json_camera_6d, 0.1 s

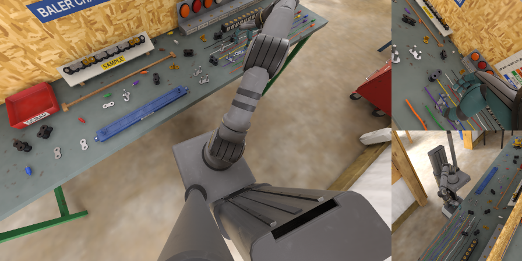R 223 -428 644, 0 37 93, -70 -66 26, 46, tips 13 10 104, 20 69 105, 5 69 105. Base. Camera 579, 0 -36 -93
{"arm": {"position": [0.223, -0.428, 0.644], "rotation": [-0.712, 0.653, -0.260, -0.703, -0.662, 0.260], "gripper": 0.046, "thumb": [0.013, 0.010, 0.104], "index": [0.020, 0.069, 0.105], "middle": [0.005, 0.069, 0.105]}, "base": [0.000, 0.000, 0.000]}

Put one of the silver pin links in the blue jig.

{"arm": {"position": [0.204, -0.449, 0.701], "rotation": [-0.665, 0.696, -0.270, -0.747, -0.621, 0.237], "gripper": 0.047, "thumb": [0.013, 0.010, 0.104], "index": [0.020, 0.069, 0.105], "middle": [0.005, 0.069, 0.105]}, "base": [0.000, 0.000, 0.000]}
